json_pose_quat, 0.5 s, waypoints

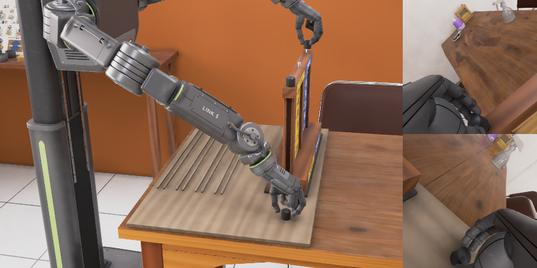R 656 -301 804, 0 -1 -100, 100 1 0, 25, tips 13 20 105, 20 57 106, 5 58 106, -9 34 56, -18 33 50. L 636 187 1093, 0 0 -100, -100 -1 0, 14, tips 12 -24 105, 21 -49 106, 6 -52 106, -9 -36 47, -18 -35 43. Base. Camera 828 -1475 1479, -28 88 -38, 96 29 -3
{"right": {"position": [0.656, -0.301, 0.804], "rotation": [0.001, 0.702, 0.712, -0.004], "gripper": 0.025, "thumb": [0.013, 0.020, 0.105], "index": [0.020, 0.057, 0.106], "middle": [0.005, 0.058, 0.106], "ring": [-0.009, 0.034, 0.056], "little": [-0.018, 0.033, 0.050]}, "left": {"position": [0.636, 0.187, 1.093], "rotation": [0.001, -0.709, 0.705, -0.002], "gripper": 0.014, "thumb": [0.012, -0.024, 0.105], "index": [0.021, -0.049, 0.106], "middle": [0.006, -0.052, 0.106], "ring": [-0.009, -0.036, 0.047], "little": [-0.018, -0.035, 0.043]}, "base": [0.000, 0.000, 0.000]}

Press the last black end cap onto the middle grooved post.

{"right": {"position": [0.657, -0.301, 0.801], "gripper": 0.002, "thumb": [0.013, 0.027, 0.105], "index": [0.019, 0.050, 0.105], "middle": [0.005, 0.051, 0.105], "ring": [-0.009, 0.034, 0.055]}, "left": {"position": [0.636, 0.186, 1.087], "rotation": [0.002, -0.709, 0.705, -0.002], "gripper": 0.000, "thumb": [0.016, -0.042, 0.100], "index": [0.018, -0.036, 0.101], "middle": [0.005, -0.047, 0.104], "ring": [-0.009, -0.035, 0.047], "little": [-0.018, -0.034, 0.043]}}
